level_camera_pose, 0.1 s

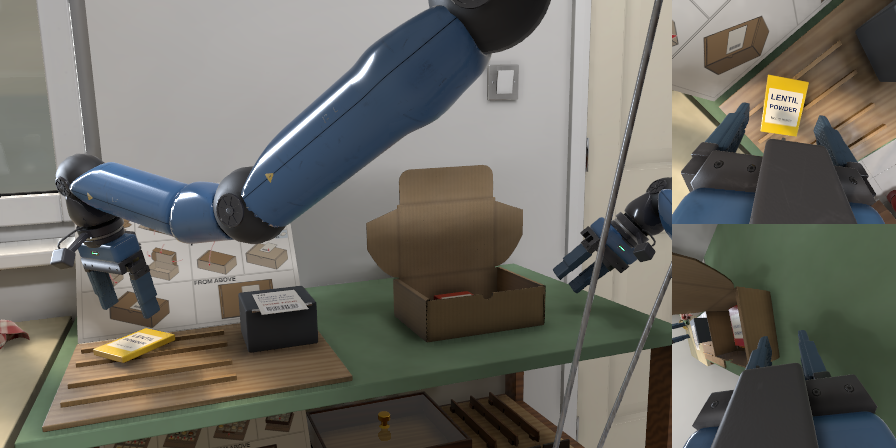R 437 308 1067, -68 69 22, 73 64 24, 40. L -357 281 918, 13 97 22, 85 0 -52, 94. Base. Camera 376, -1 17 99, 100 4 0
R609577517432569522573564524040 L411570480513597522585500448094 B500500500

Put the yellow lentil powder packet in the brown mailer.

L411580479513597522585500448094
